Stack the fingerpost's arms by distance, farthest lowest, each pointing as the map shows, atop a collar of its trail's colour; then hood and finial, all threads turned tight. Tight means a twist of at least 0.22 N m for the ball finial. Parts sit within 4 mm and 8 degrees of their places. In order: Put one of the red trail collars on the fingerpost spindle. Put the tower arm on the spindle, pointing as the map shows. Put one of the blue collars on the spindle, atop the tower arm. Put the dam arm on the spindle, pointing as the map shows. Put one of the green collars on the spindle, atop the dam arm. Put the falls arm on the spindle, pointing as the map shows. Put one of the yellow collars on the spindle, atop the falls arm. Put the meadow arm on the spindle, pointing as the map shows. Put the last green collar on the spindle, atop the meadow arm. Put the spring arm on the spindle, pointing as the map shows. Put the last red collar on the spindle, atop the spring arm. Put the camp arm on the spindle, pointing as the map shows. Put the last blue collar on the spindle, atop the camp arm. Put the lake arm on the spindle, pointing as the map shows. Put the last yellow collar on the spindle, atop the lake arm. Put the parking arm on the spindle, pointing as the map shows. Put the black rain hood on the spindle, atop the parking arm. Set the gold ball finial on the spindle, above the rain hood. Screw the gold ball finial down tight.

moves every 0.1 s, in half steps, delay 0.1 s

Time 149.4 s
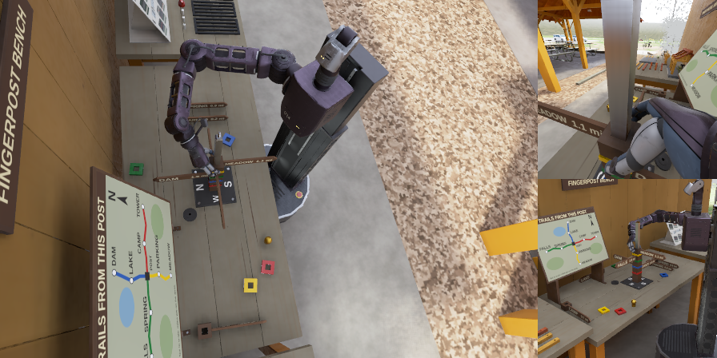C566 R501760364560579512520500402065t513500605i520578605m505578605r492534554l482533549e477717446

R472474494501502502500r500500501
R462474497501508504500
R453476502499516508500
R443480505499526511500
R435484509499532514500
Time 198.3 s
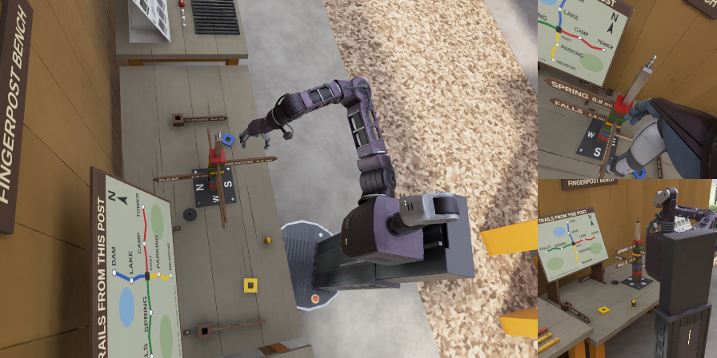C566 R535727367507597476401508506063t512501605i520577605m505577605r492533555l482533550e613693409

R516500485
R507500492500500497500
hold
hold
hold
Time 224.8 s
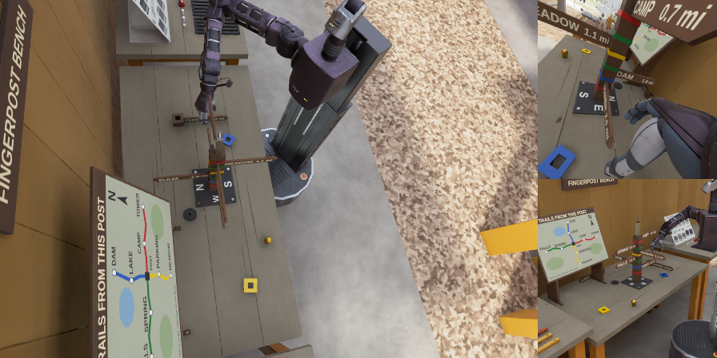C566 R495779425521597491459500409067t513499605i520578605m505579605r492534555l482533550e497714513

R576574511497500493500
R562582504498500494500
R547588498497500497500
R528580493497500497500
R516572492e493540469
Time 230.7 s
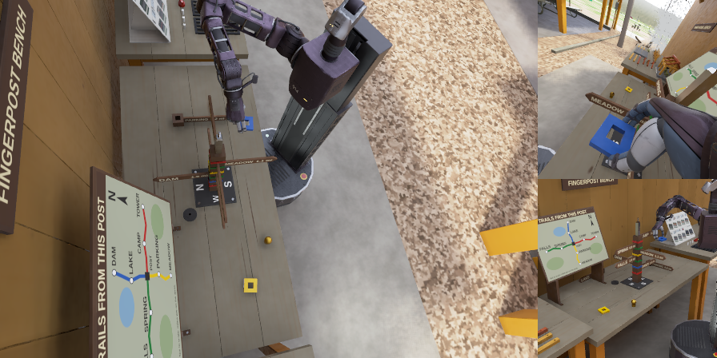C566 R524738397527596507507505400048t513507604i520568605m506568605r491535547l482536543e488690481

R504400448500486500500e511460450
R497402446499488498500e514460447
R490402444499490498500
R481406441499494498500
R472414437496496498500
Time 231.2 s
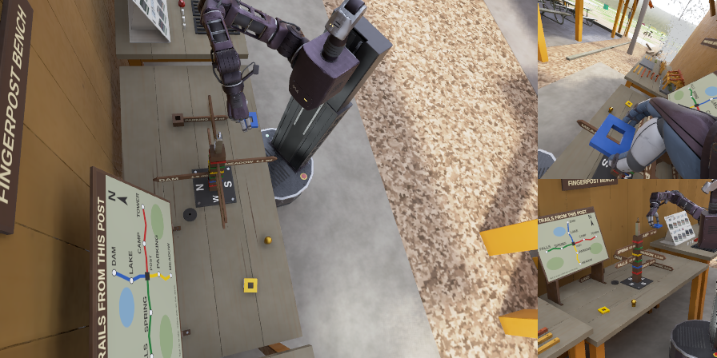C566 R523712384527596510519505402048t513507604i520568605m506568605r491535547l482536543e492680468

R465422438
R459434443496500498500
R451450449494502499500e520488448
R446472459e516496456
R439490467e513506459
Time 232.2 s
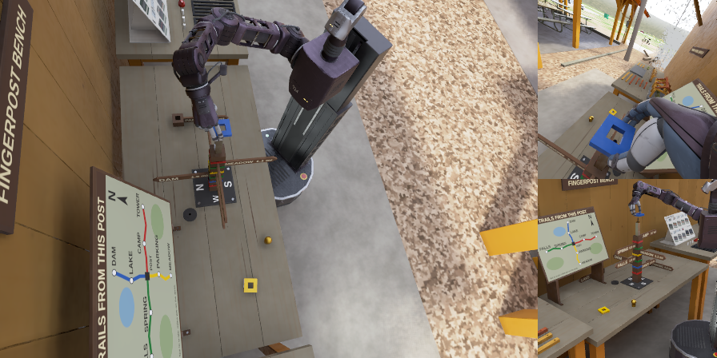C566 R501697364529595506520500402048t513507604i520568605m506568605r491535547l482536543e499678443

R499500498
hold
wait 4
R507498499
hold
R506498501
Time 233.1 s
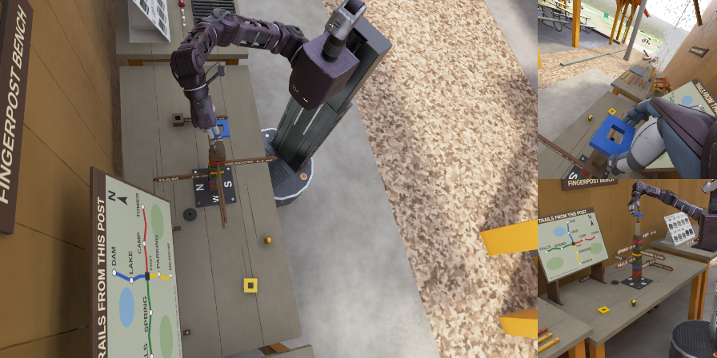C566 R500697363529596506520500402048t513507604i520568605m506568605r491535547l482536543e499679442

hold
hold
hold
R504510499500502500500
R503524497
R503536497
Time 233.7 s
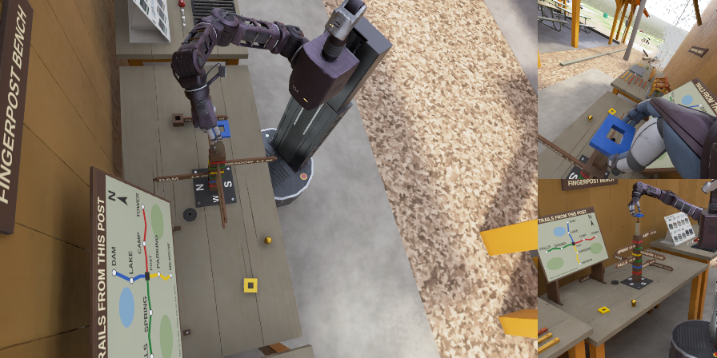C566 R500698363529596505519500402048t513507604i520568605m506568605r491535547l482536543e498679443

R502538499
R504532499
R506524501
R506516501
R503512500
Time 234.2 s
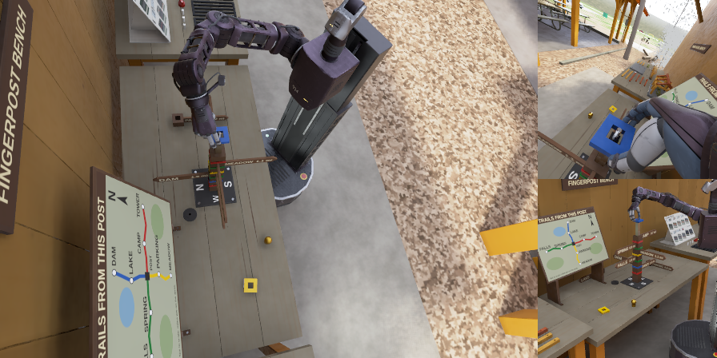C566 R500707363529596505519500402048t513507604i520568605m506568605r491535547l482536543e496684445

R503514500
R503520500
R503534500
R503546500e492516512
R503558500
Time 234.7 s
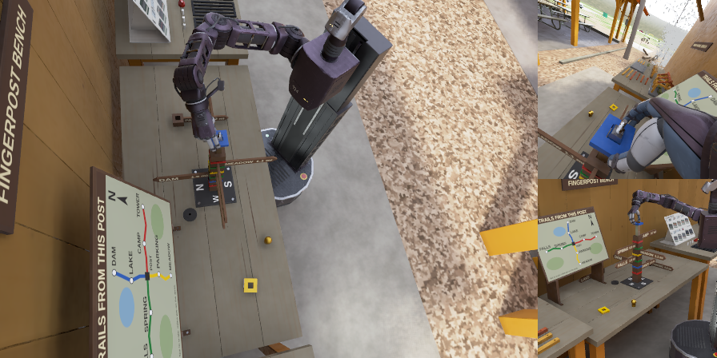C566 R500713363529596505519500402048t513507604i520568605m506568605r491535547l482536543e494686446

R503564500
R503562500
R503552500
R504536499
R504526499t501519498i499491499m499491498
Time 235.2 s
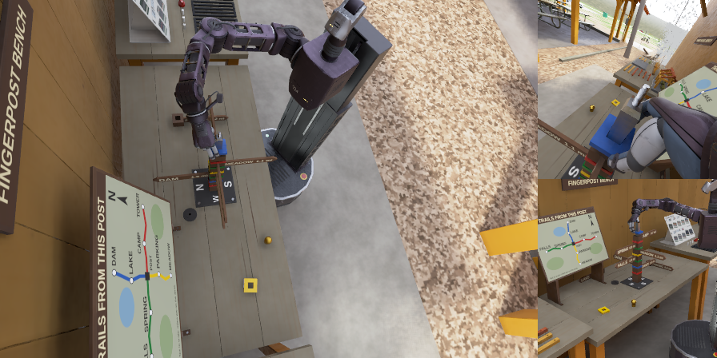C566 R500728363529595505519500402048t513507604i520568605m506568605r491535547l482536543e491693448

R503514500t500506500i500497500m500497500
R503508500t500499500i500501500m500501500
R503502500t500497500i500503500m500503500
Rt500495500i500505500m500505500
Rt500492500i500511500m500510500r500500503l500498502
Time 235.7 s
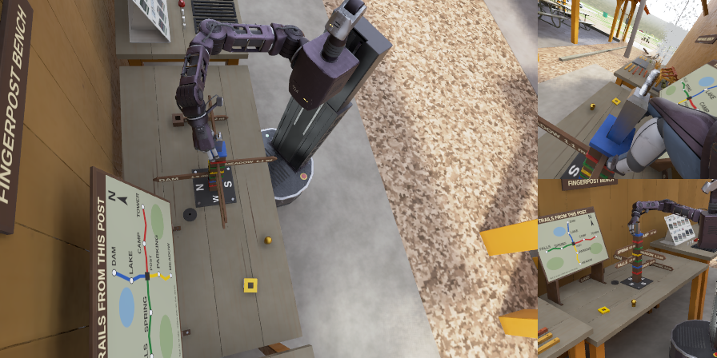C566 R500731363529596505519500402054t513504604i520570605m505570605r491535547l482536543e491695448

Rt500495500i500508500m500508500r500499503l500499502
Rt500498500r500499506l500499504
R499496498t500501500m500501500r500500504l500499502
R492488496r500500503l501498503
R481478495t500501500r500500502l501499503
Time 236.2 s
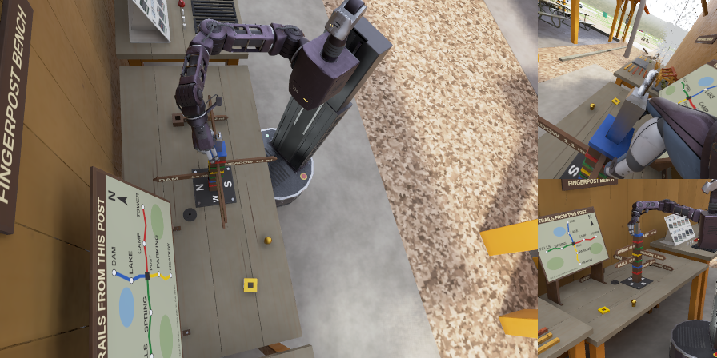C566 R499730363529596505519500402067t512499604i520579605m506579605r491535553l481534547e491695448

R469468494l501499502
R463464496500502500500r500500502
R467466501498502501500l500500501
R465472518496506501500e498484517
R462474542489512499500r500499501
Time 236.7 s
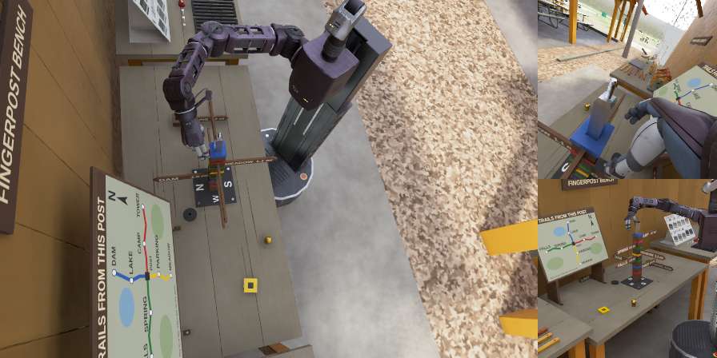C566 R491723362529596504518499402067t512500604i520579605m506579605r491534555l482532549e493694445

R455474568482518497500t500512500i500488500m500488500
R451474589479522496500
R450478600477524498500t500512500i500488500m500488500
R451482602476526499500t500510500i500488500m500488500e492518633
R455490601476528499500t500509500i500495500m500495500e502522630
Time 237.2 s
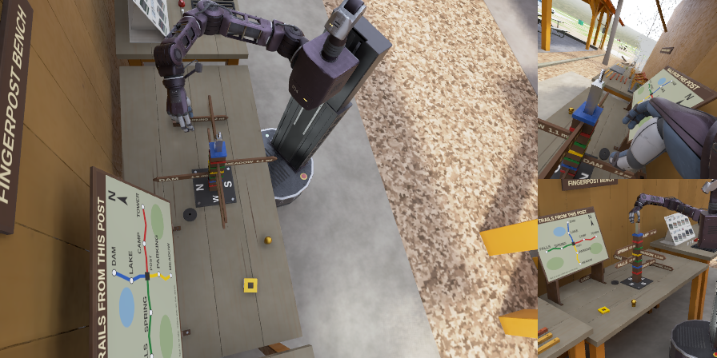C566 R478717382530594483500482402042t513512605i520567605m505566606r491534556l482533550e487694468

R460500597479528499500t500503500i500495500m500494500e514528625
R467510586483524501500t500503500i500497500e519528606
R474518570488522502500m500497499
R485520548494516502500t501510498i499494499m500495498r500500498l501500499
R493516529496510501500t500504499i500498499m500498499r500500499l501500500
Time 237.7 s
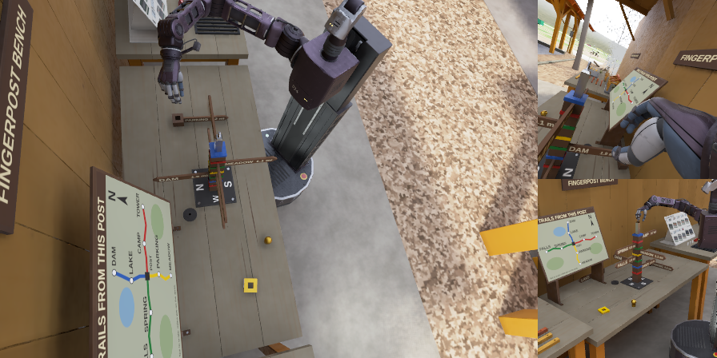C566 R468718403523589462478466408028t513518605i520559605m505559605r491534556l482533550e490700497

R497510515498506501500t500501500i500501500m500501500
Rt500497501r500500501l500500501
R503500500t500497501m500502501
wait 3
R502500499
hold
R502500499
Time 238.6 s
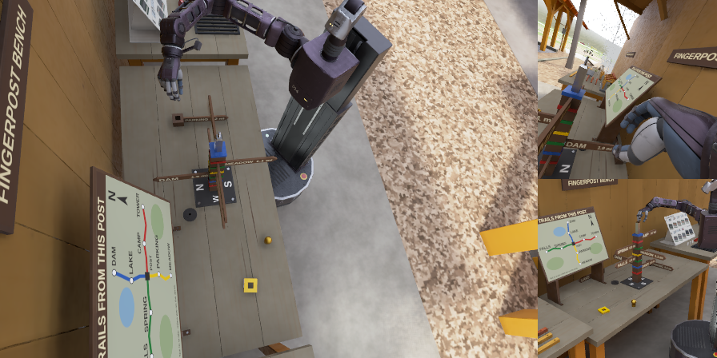C566 R467720406521589460475465410026t513520605i520559605m506559605r491534556l482532550e492702502

hold
hold
B504502500
B513509500
B526518499
B538526499
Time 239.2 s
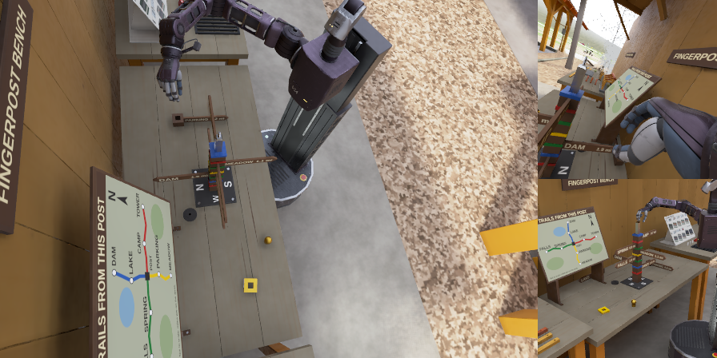C566 R466720404521589459475465410026t513520605i520559605m506559605r491534556l482532550e491702500

B545530499
B546530499
B541527499
B530520499
B517511499
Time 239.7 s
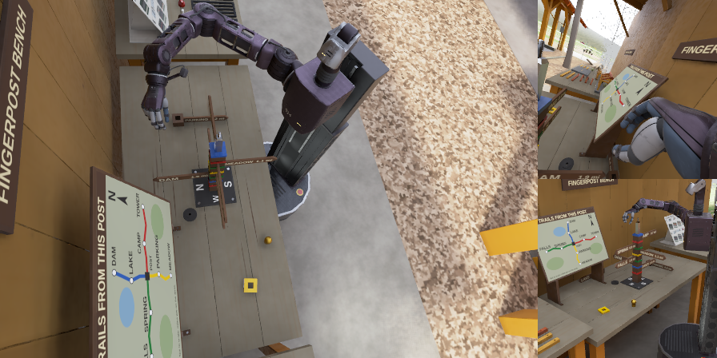C566 R458721376521589460475466409026t513520605i520559605m506559605r491534556l482532550e484702475

hold
hold
R503498503
hold
hold
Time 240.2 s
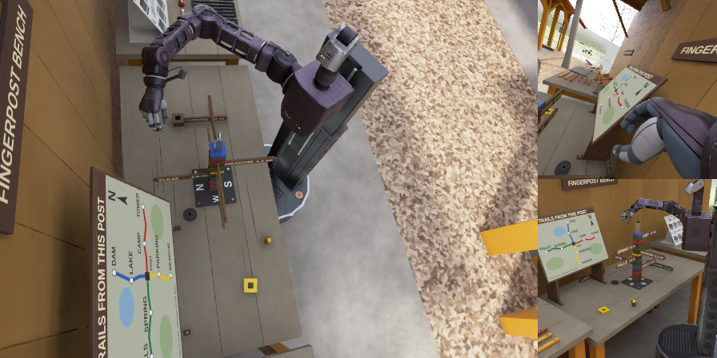C566 R458720375521589460475465410026t513520605i520559605m506559605r491534556l482532550e483702471

hold
hold
hold
R503502500
R503514497e500514500
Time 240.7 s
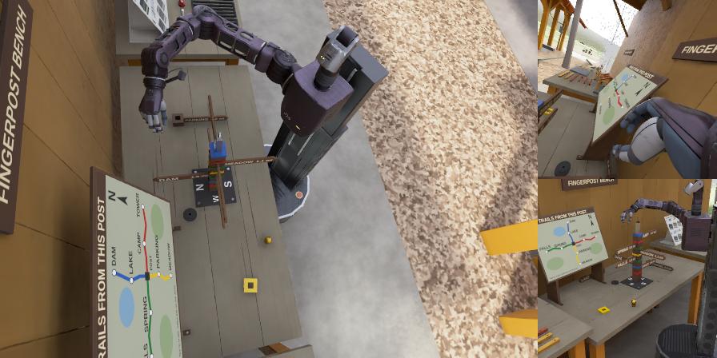C566 R458721374521589460475465410026t513520605i520559605m506559605r491534556l482532550e483702470

R503528497e500530500
R502542499e500544500
R502552499e501550502
R503556500e501552502
R503552500e501552502
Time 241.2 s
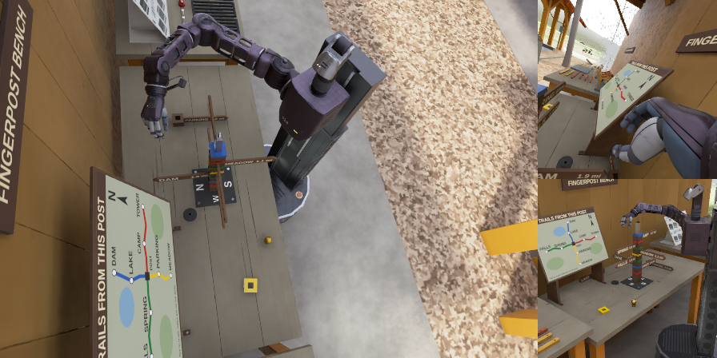C566 R458731374521589460475465410026t513520605i520559605m506559605r491534556l482532550e483710470

R503546500e501550502
R502544499e500548500
R503544497e500546500
R503546497e500546500
R503544500e501546502
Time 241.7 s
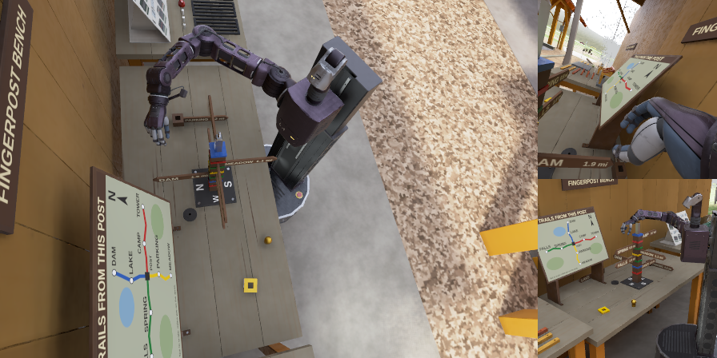C566 R458743374521589460475465410026t513520605i520559605m506559605r491534556l482532550e483723471

R503534500e500544500
R503520500e500530500
hold
hold
hold
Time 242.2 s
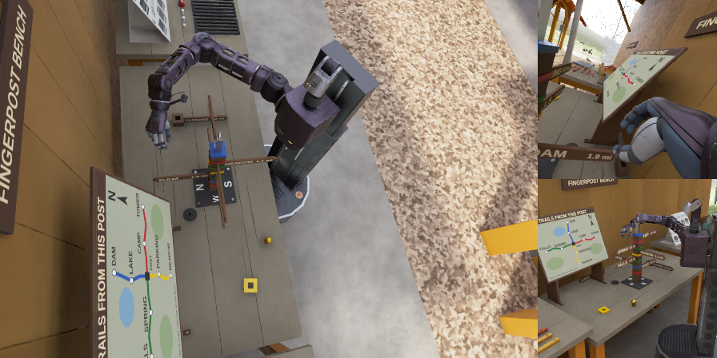C566 R458749374521589460475465410026t513520605i520559605m506559605r491534556l482532550e483731471

R502500499
hold
R502500499
R496508498498502501500
R488516494497506503500
R471532490492512506500
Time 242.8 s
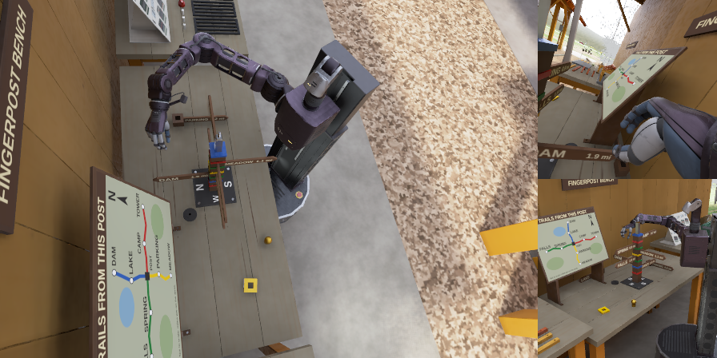C566 R457750374520589459474465410026t513520605i520559605m506559605r491534556l482532550e483731470

R459548484489518509500
R447564479486522511500
R440576474484526513500
R439584470483528514500
R442588467484528515500
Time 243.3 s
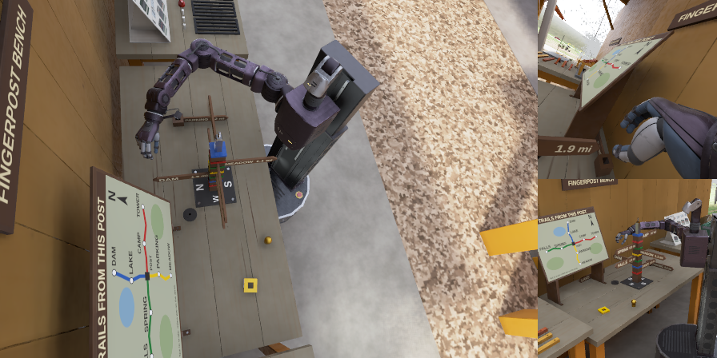C566 R443765368504585447462453421026t513520605i520559605m506559605r491534556l482532550e482737469

R450592464484526515500
R456594461484526515500
R460596457483526514500
R465594454483524514500e501582438
R468592448484522513500
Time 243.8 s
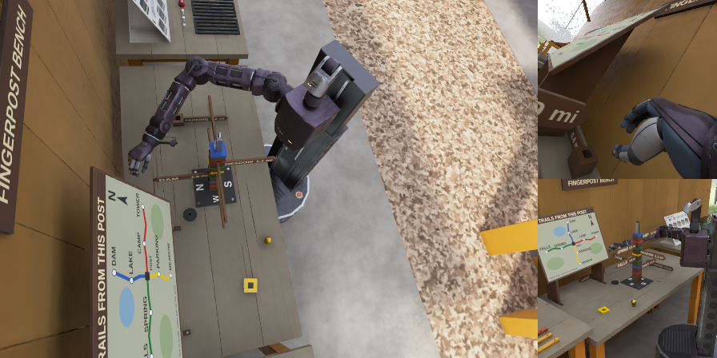C566 R430789358482575437453437438026t513520605i520559605m506559605r491534556l482532550e479749457

R470588447487522513500
R476566445490518510500
R483548444492514506500
R488528440493510503500
R491516438494508502500
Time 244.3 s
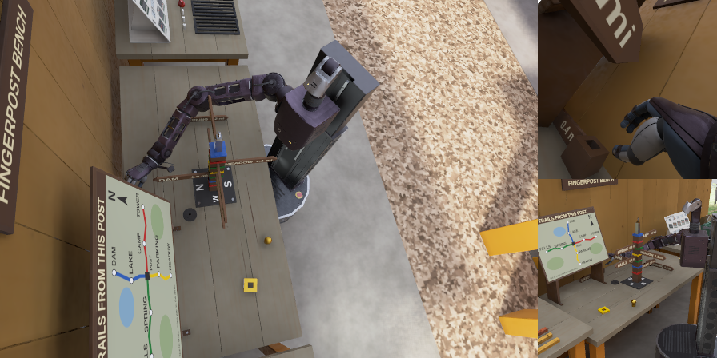C566 R423807344466567434450428452026t513520605i520559605m506559605r491534556l482532550e483768438

R496506444498506501500
R499500457
R500498472
R502496483
R504498492
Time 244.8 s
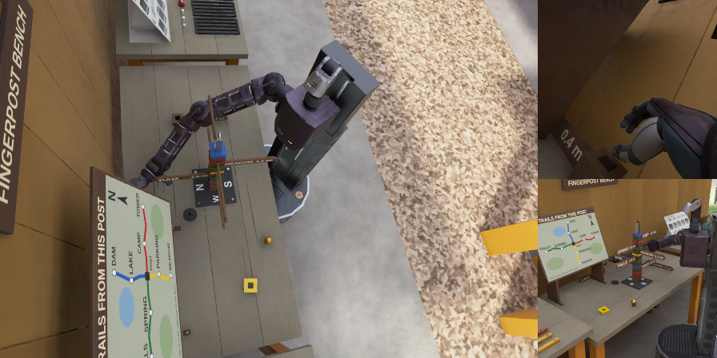C566 R422808333464566434449427455026t513520605i520559605m506559605r491534556l482532550e486771422

R502498499
hold
hold
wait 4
R504498502
hold
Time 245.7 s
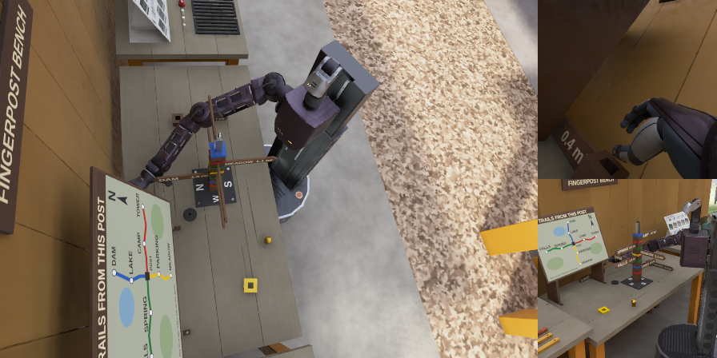C566 R422808332464566434449427455026t513520605i520559605m506559605r491534556l482532550e487770420

hold
hold
R502504499
R503512500
R503520500
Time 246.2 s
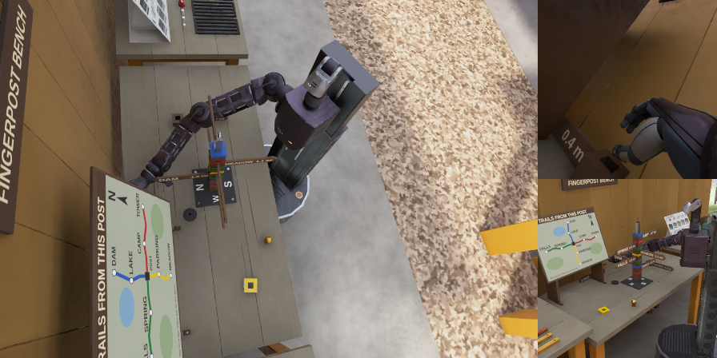C566 R422809333464566434449427455026t513520605i520559605m506559605r491534556l482532550e487771420

R503524500
R502520499
R503514500
R502508506
R500506510t499497500
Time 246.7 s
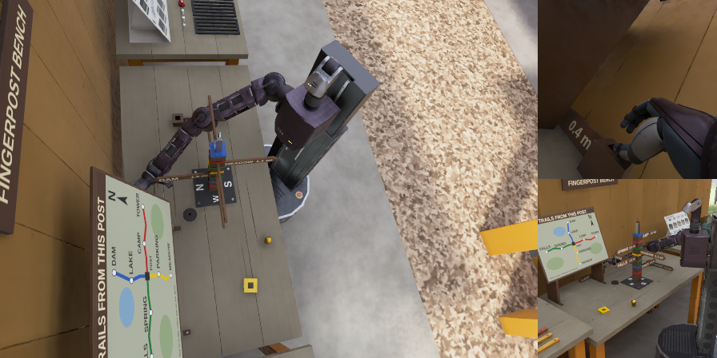C566 R422813333464566434449427455023t514523604i520559605m506559605r491534556l482532550e489772416

R498504523t498495500
R495504535t497493500
R492504550
R491504559t496491501
R490504567t496490501
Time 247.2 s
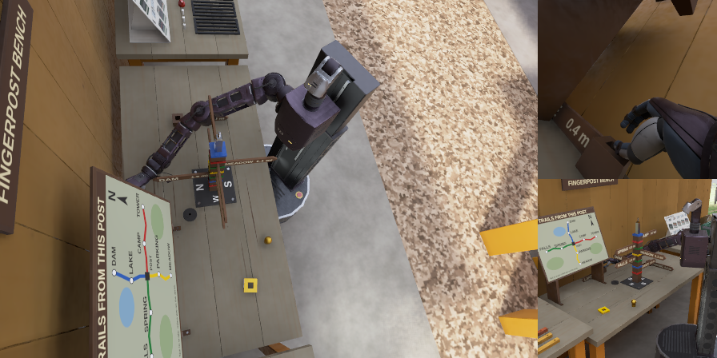C566 R421813340464566434449427455021t515525603i520559605m506559605r491534556l482532550e487772423

R490504570t495489501
R490504570500500500500t495488501
R490506570t494488501
R490506570t494488501e492486550
R490506570t494487501e492484548
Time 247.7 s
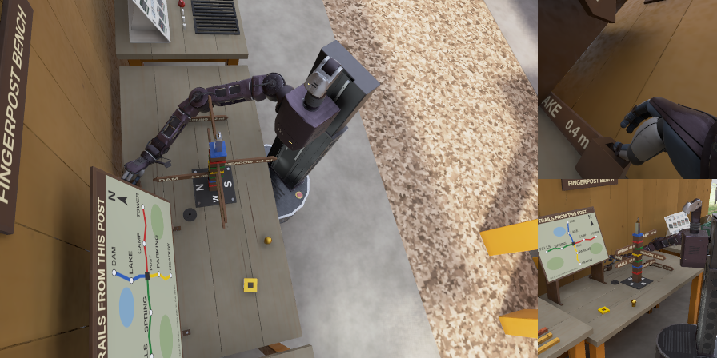C566 R417813357464566434448427456023t514523604i520559605m506559605r491534556l482532550e484771438

R490508570e495486545
R490508567t495487501
R491508559t494487501
R492508548t494486501
R495508535
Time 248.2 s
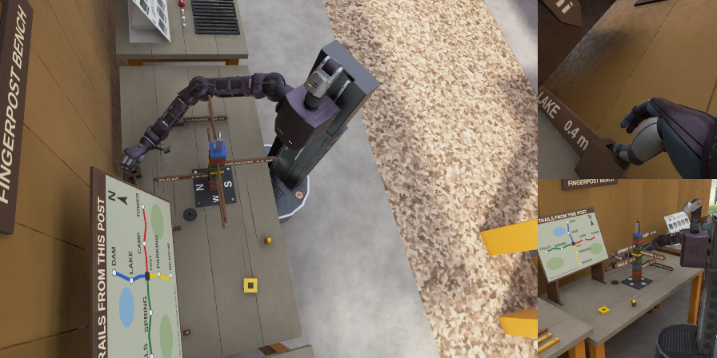C566 R414813373464566434448427456025t513521604i520559605m506559605r491534556l482532550e482767449

R496508524
R499502511t494486500
R501494504
R501484502
R503478500
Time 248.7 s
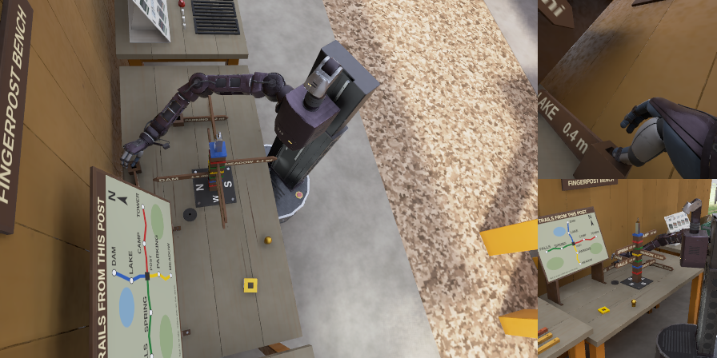C566 R414812376464566434448427455031t510515605i520559605m506559605r491534556l482532550e482765453

R503476500t499496500
R503482500t503506500
Rt505511500
R502496499t504510500
Rt503507500
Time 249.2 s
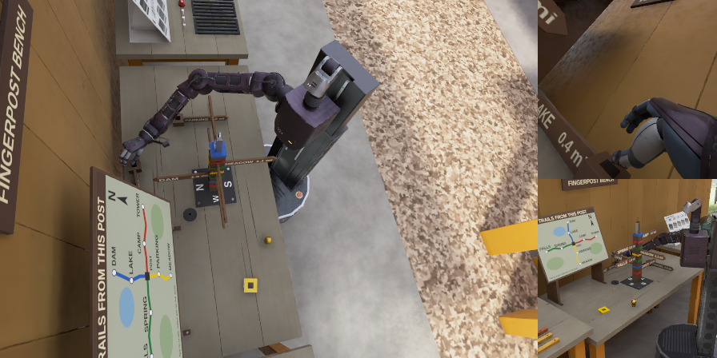C566 R414808377464566434448427455031t511515605i520559605m506559605r491534556l482532550e482763455

hold
hold
R506494501500502497500t500489500i500512500m500512500
R510488502502502493500t500482500i500518500m500519500
R513480507504502486500
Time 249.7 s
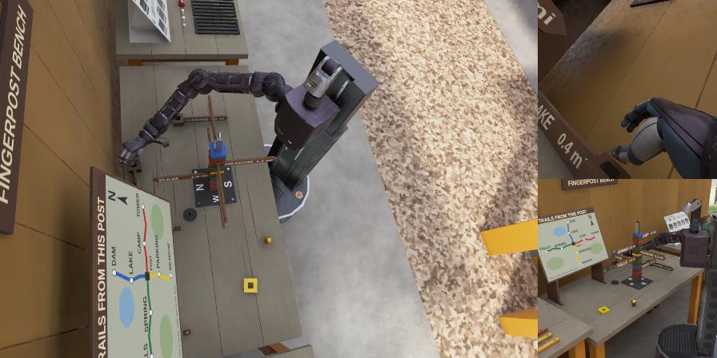C566 R414807376464567434447428455037t513515605i520564606m506564606r491534556l482532550e482763456

R515472509504504479500t500490499
R519466508503504472500i500503500m500503500e499468534
R521464506504504466500
R518468506504502463500
R514476501503500462500
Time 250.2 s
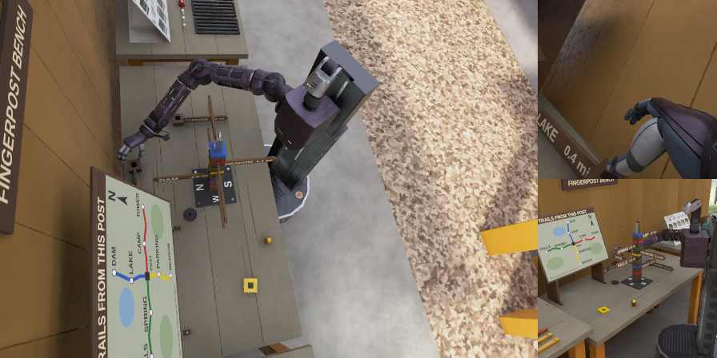C566 R418801379479575438431443455063t512502604i520577605m506578605r491534556l482532550e482757463

R504488499504504463500
R499500498507508464500
R494508499507512464500
R496518501508514465500
R494522502508516468500
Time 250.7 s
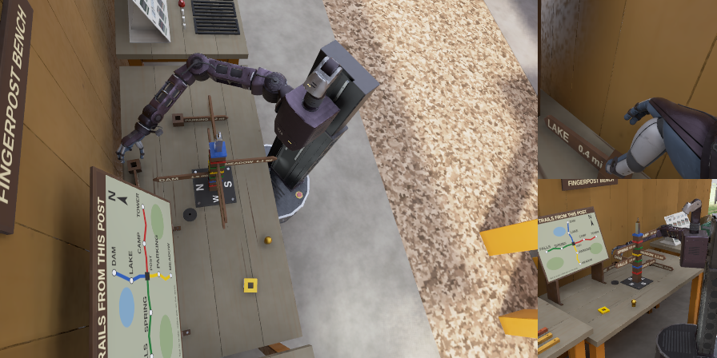C566 R419801379501581442414471458063t512502604i520577606m506578606r491534556l482532550e480748461

R491522502507516471500
R491522502505514475500
R494522502504510479500
R494518502502508483500
R497514503503506487500
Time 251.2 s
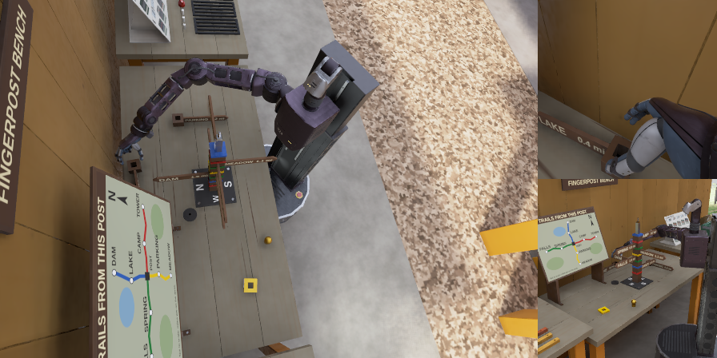C566 R417806380513582445406493467063t512502604i520577606m506578606r491534556l482532550e478747455

R498510501502504493500
R501508502
R500504500500502500500
hold
R503498500500500500500
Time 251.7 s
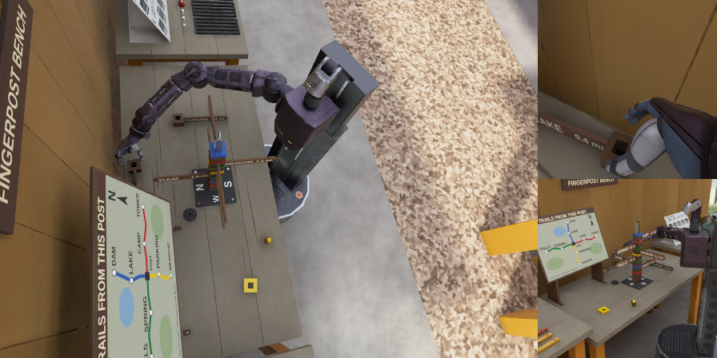C566 R416809380517582445404500471063t512502604i520577606m506578606r491534556l482532550e478750452

R503496500
hold
hold
hold
R504510499
R504522499
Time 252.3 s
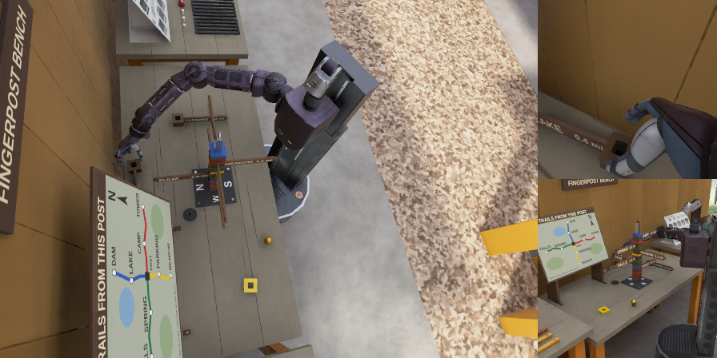C566 R416809380517582445404500470063t512502604i520577606m506578606r491534556l482532550e478750452

R504534502
R504538502t500506500i500496500m500495500
R503536500
R502528499t500506500i500496500m500495500
R503518500t500505500i500496500m500495500
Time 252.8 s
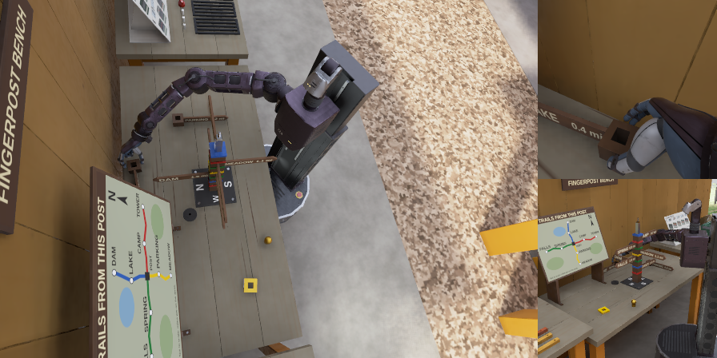C566 R416818380517582445404500470055t513506604i520574605m506574606r491534556l482532550e479756450

R503510500t500505500i500496500m500495500
Rt500505500i500496500m500495500
Rt500499500i500495500m500495500
Rm500499500
Rt500510500m500495499r500500499
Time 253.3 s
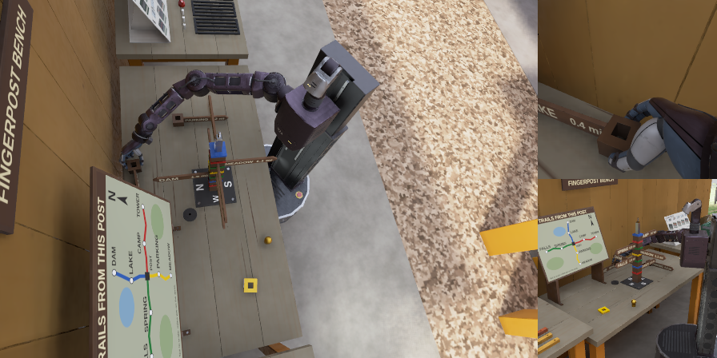C566 R416820380517582445404500470048t513508604i520569606m506569606r491534556l482532550e480758449

Rt502531494i499489499m499488497r500500498l500501498
Rt504546483i498480496m499480493r500500497l501500498
Rt505548480i498477495m499477492
Rt505547479i498474494m499475491r500500498l501500498
Ri498474493r500500498
R503492500m499474491r500500498l500500498
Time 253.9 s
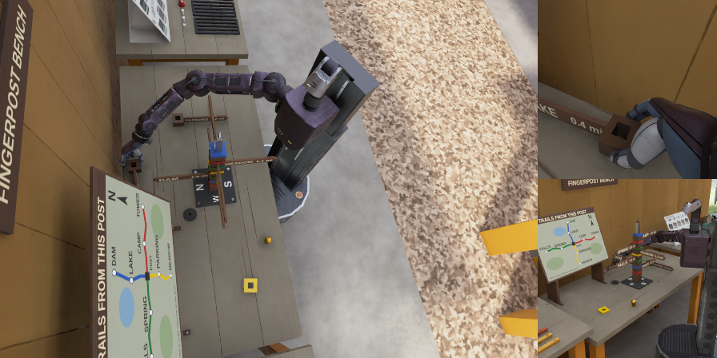C566 R416820380517582445404500470043t513512605i520568606m505568605r491533553l483533548e480758449

R503482500r500500498l500500498
R502464499
R503446500r500500498l500501498
R504434502500502500500e494444518
R505426506
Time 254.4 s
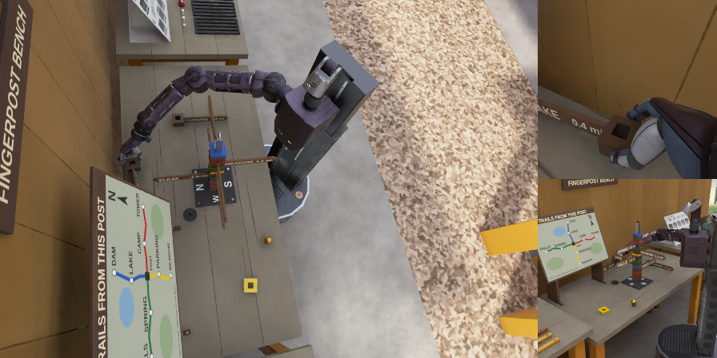C566 R416814380517582445404500470043t513512605i519568605m504568605r492533550l482533545e479754451

R508414509499504498500r500501498l500501499
R510402515499506498500
R511388517497508500500
R512380518497508500500e514432543
R514380520497508500500e517438540
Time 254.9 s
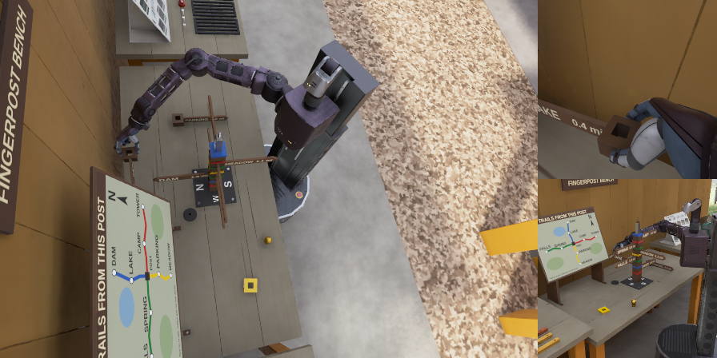C566 R417795383515581444403500474043t513512605i519568605m504568605r492534548l482535543e479737459

R514382520496508498500
R512380518496508498500
R512382518497508500500
R512382518497508500500t504547479m501475491r500501499l500501499
R512382518497508500500e515466519
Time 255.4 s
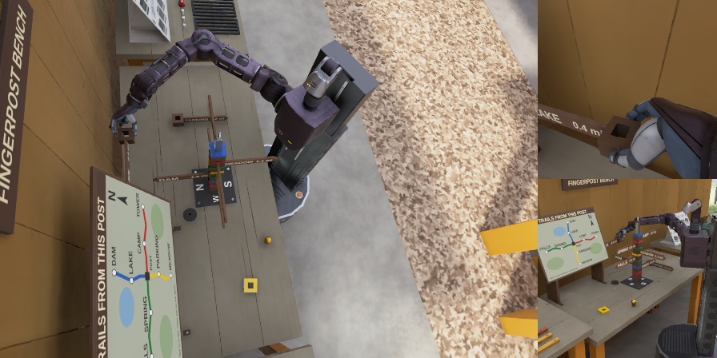C566 R419765388511580441402500482043t513512605i519568605m504568605r492534548l482535543e483724469

R515382519497510500500e516460513
R517384517496510501500e517460512
R518382516496512501500
R518384516496512501500
R523382515496514501500
